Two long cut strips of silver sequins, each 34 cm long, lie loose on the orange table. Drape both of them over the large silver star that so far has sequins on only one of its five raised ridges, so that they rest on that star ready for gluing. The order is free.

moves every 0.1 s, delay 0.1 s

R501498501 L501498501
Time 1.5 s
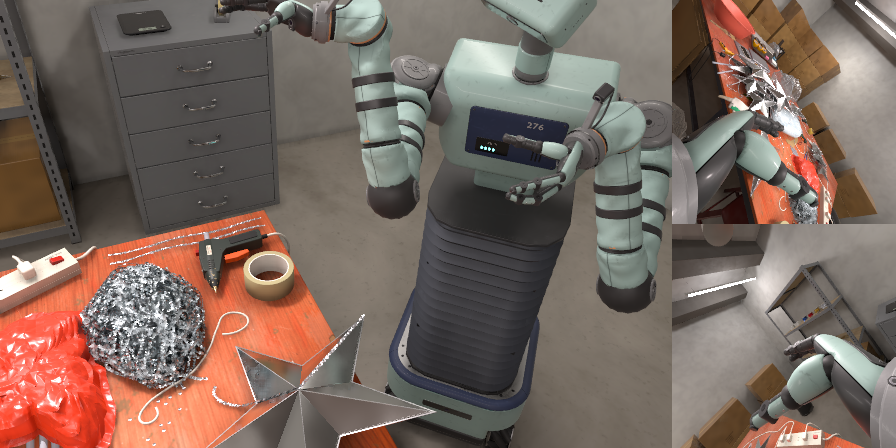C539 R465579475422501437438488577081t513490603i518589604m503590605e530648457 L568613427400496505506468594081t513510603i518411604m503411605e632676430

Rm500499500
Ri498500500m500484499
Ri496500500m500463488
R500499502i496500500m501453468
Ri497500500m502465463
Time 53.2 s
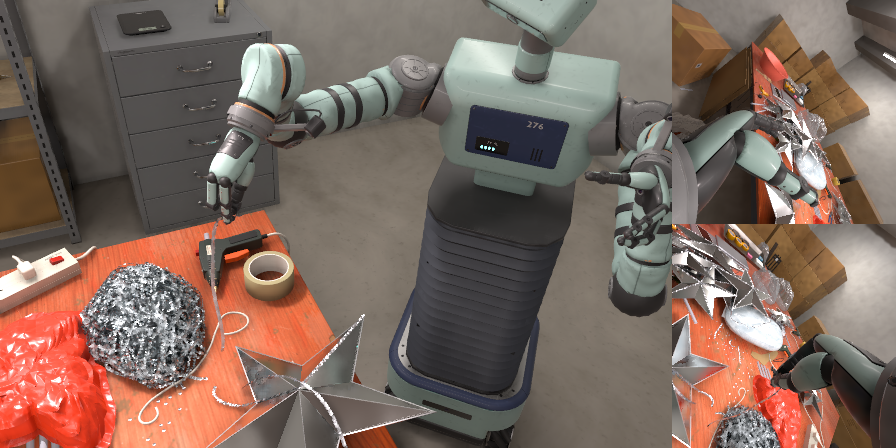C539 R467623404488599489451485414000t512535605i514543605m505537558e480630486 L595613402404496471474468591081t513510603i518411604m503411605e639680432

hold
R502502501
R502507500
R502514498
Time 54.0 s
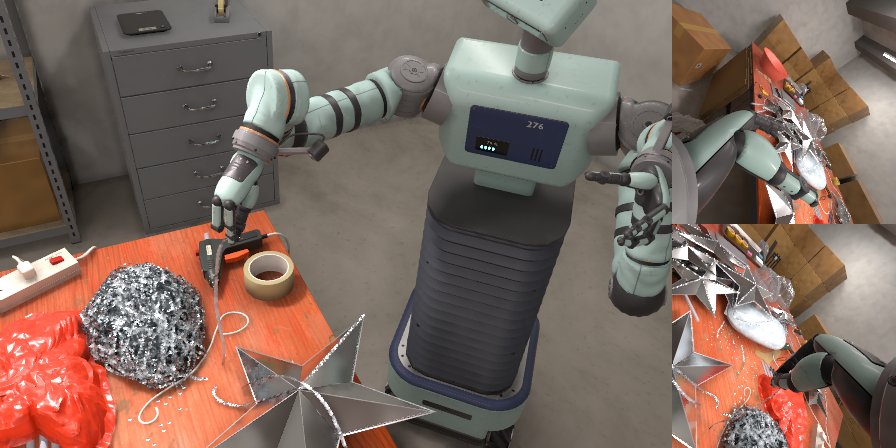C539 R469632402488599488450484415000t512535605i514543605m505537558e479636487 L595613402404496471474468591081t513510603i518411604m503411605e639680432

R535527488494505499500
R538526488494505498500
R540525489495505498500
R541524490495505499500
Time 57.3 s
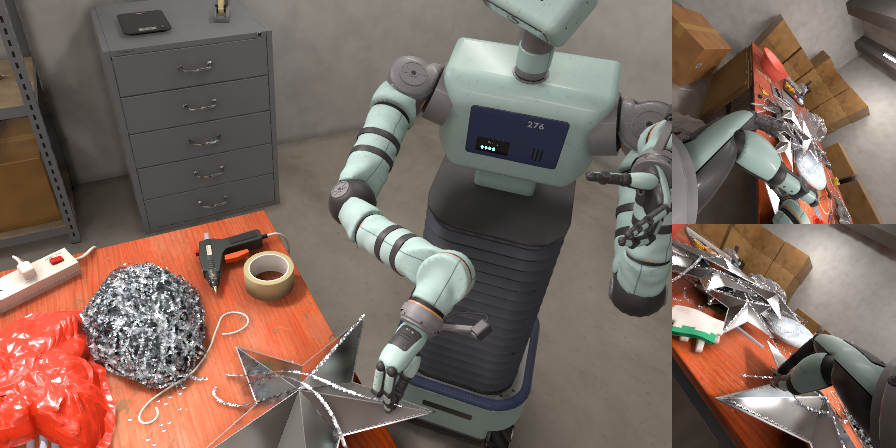C539 R525681371488592462428466440000t512533605i514546606m505537559e512661467 L595613402404496471474468591081t513510603i518411604m503411605e639680432

Rm500500502
hold
hold
hold
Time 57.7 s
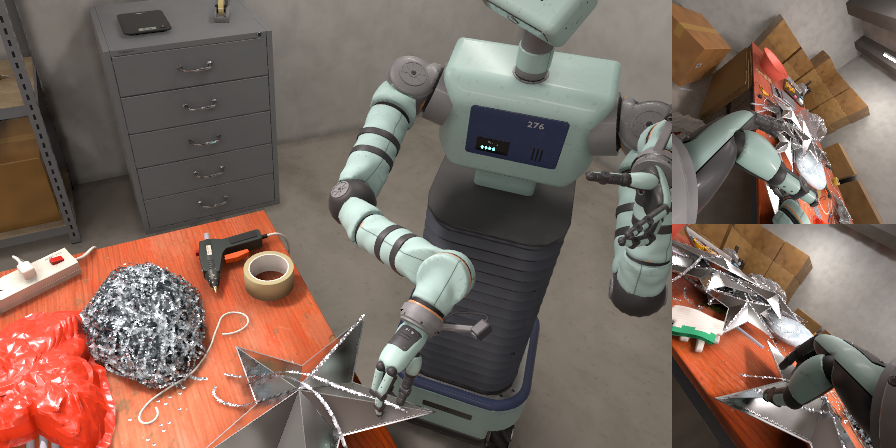C539 R525681371488592462428466440021t513516605i513563606m505537562e512661467 L595613402404496471474468591081t513510603i518411604m503411605e639680432

hold
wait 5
R501494502
R501489502
R501482503
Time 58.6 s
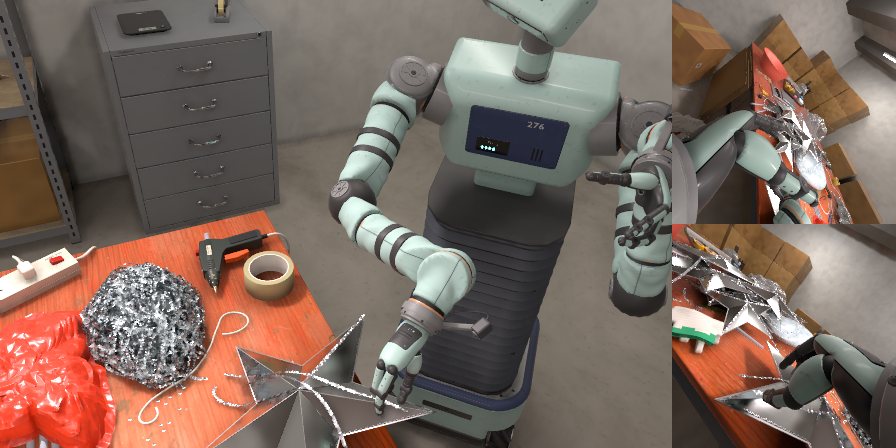C539 R525680371488592462428466440022t512515605i513563606m505537562e512661467 L595613402404496471474468591081t513510603i518411604m503411605e639680432

R502475505
R505468510
R508464515e499493497
R511465521e501496498
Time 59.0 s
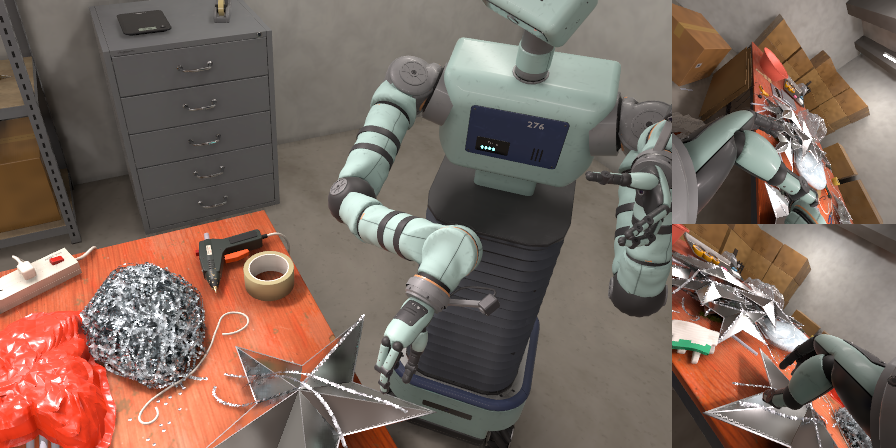C539 R527669374488592462428466440022t512515605i513563606m505537562e512659467 L595613402404496471474468591081t513510603i518411604m503411605e639680432

R513469524e504501498
R513475523e506503498
R511481519
R508486514
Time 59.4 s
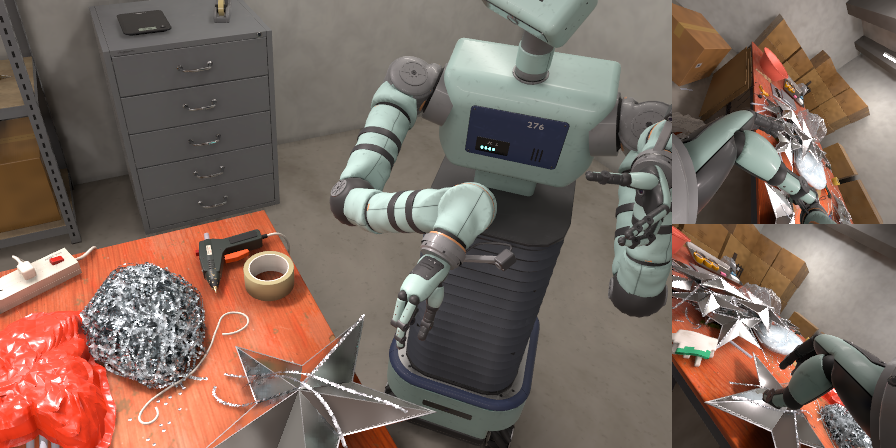C539 R532656384488592462428466440022t512515605i513563606m505537562e514660466 L595613402404496471474468591081t513510603i518411604m503411605e639680432

R505491509
R502494505
hold
hold
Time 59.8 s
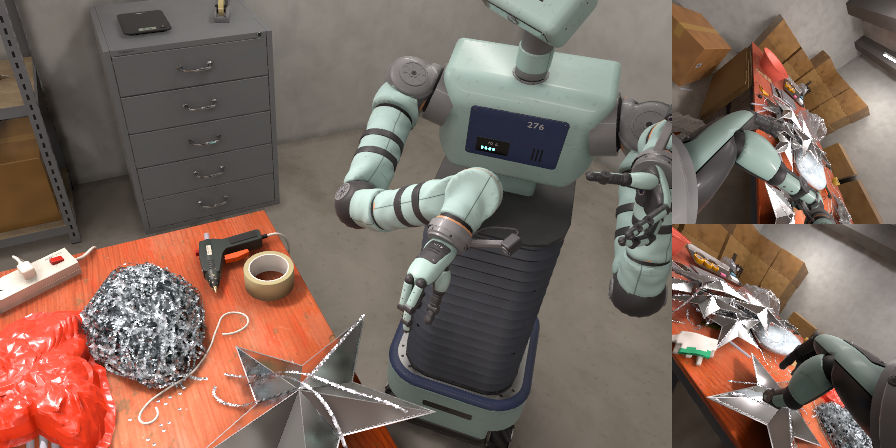C539 R534654386488592462428466440022t512515605i513563606m505537562e515661466 L595613402404496471474468591081t513510603i518411604m503411605e639680432

hold
hold
hold
hold
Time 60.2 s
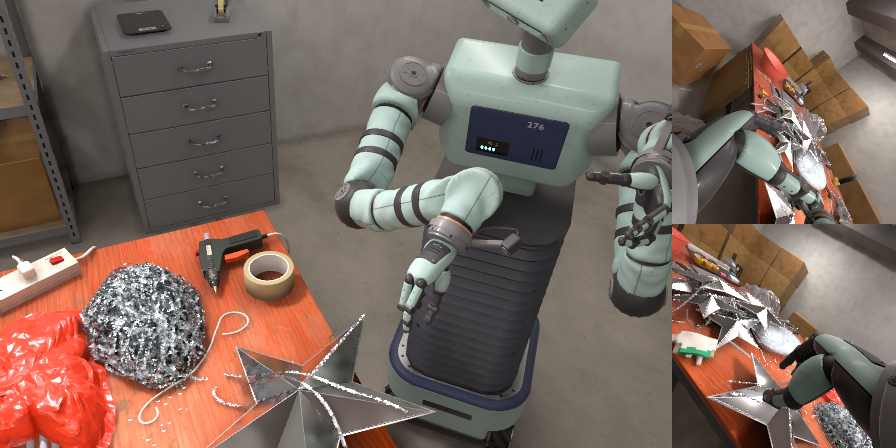C539 R534654386488592462428466440022t512515605i513563606m505537562e515661466 L595613402404496471474468591081t513510603i518411604m503411605e639680432

hold
hold
hold
hold
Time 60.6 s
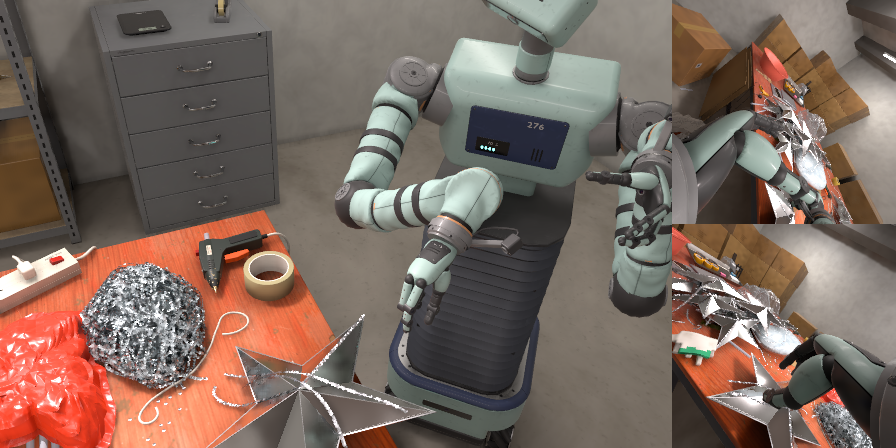C539 R534654386488592462428466440022t512515605i513563606m505537562e515661466 L595613402404496471474468591081t513510603i518411604m503411605e639680432

done
